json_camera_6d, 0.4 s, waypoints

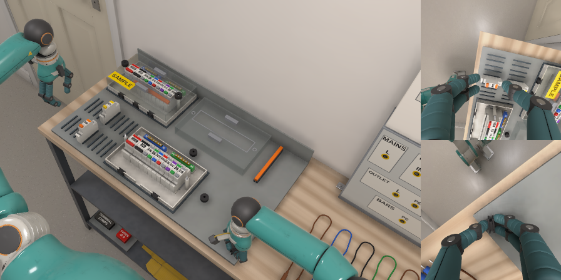R 69 308 1141, -6 59 80, -35 -77 54, 9, tips 0 -13 146, 12 13 147, -12 14 147. L -456 -138 1242, -5 60 80, 46 -70 55, 38, tips 0 28 146, 12 -27 147, -12 -27 147. Base. Camera 1126, 6 -59 -80
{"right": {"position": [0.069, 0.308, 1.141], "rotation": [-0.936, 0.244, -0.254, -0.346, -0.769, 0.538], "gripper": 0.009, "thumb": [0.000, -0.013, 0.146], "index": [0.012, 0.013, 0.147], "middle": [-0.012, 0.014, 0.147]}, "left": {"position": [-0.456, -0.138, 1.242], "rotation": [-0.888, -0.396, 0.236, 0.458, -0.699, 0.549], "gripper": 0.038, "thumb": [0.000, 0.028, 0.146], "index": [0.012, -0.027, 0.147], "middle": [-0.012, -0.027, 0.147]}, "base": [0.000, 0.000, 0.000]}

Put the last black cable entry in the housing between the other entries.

{"right": {"position": [0.069, 0.304, 1.137], "rotation": [-0.936, 0.244, -0.255, -0.347, -0.768, 0.538], "gripper": 0.000, "thumb": [0.000, 0.019, 0.126], "index": [0.012, -0.013, 0.134], "middle": [-0.012, -0.011, 0.134]}, "left": {"position": [-0.457, -0.138, 1.242], "rotation": [-0.888, -0.396, 0.236, 0.458, -0.699, 0.549], "gripper": 0.037, "thumb": [0.000, 0.028, 0.146], "index": [0.012, -0.026, 0.147], "middle": [-0.012, -0.027, 0.147]}, "base": [0.000, 0.000, 0.000]}
